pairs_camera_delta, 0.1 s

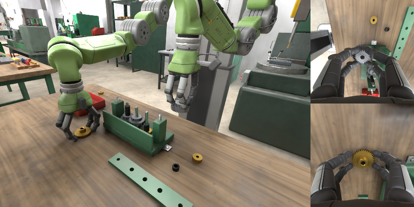R -253 94 525, -3 90 43, 62 -32 72, 50, tips 18 -33 146, 18 33 146, -18 33 146, -18 -33 146. L 77 -6 460, -3 90 43, -61 32 -72, 9, tips 20 12 145, 18 -13 145, -18 -12 145, -18 13 145. Base. Camera 1176, 3 -90 -44

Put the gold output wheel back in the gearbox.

R: position x=+0 y=+1 z=+1 rotation rx=+0.2 ry=+0.0 rz=-0.2 thumb thumb_x=+0 thumb_y=+0 thumb_z=+0 index index_x=+0 index_y=+0 index_z=+0 middle middle_x=+0 middle_y=+0 middle_z=+0 ring ring_x=+0 ring_y=+0 ring_z=-1 | L: position x=-45 y=-10 z=-2 rotation rx=+0.1 ry=+0.0 rz=+0.1 grip=-9 thumb thumb_x=-1 thumb_y=-14 thumb_z=-7 index index_x=+0 index_y=+21 index_z=-11 middle middle_x=+0 middle_y=+21 middle_z=-11 ring ring_x=+0 ring_y=-23 ring_z=-11 | base forward=+0 left=+0 turn_left=+0.0
